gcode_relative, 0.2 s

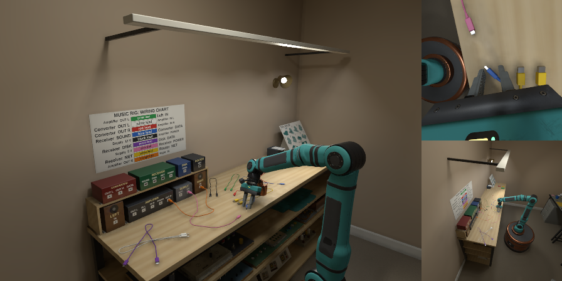R 519 -116 17, 5 38 -93, 99 -13 0, 30. Camera -100 1122 733, 55 -80 -24, -82 -57 -1

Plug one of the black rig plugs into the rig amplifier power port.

G91 G1 X-0.3 Y-0.1 Z0.9
